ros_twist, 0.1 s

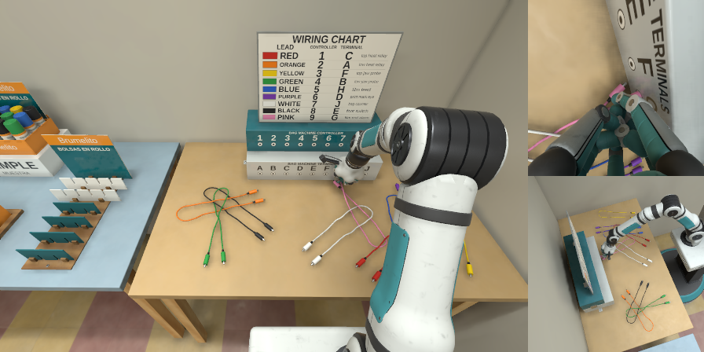R 671 -110 881, 32 0 -95, 29 -95 10, 9, tips 0 24 109, 7 -8 148, 0 8 147, 3 -5 127, 22 10 83. Base. Head 0 45. Camera 22 186 1557, 71 0 -71, 0 -100 0

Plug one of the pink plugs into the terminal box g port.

twist: {linear: {x: 0.000, y: 0.000, z: 0.000}, angular: {x: 0.00, y: 0.00, z: 0.00}}
gripper: {position: 0.019}
thumb: {thumb_x: 0.000, thumb_y: 0.000, thumb_z: 0.000}
index: {index_x: 0.000, index_y: 0.000, index_z: 0.000}
middle: {middle_x: 0.000, middle_y: 0.000, middle_z: 0.000}
ring: {ring_x: 0.000, ring_y: 0.000, ring_z: 0.000}
little: {little_x: 0.000, little_y: 0.000, little_z: 0.000}
cmd_vel: {linear: {x: 0.000, y: 0.000}, angular: {z: 0.00}}
head: {pan: 0.00, tilt: 0.00}
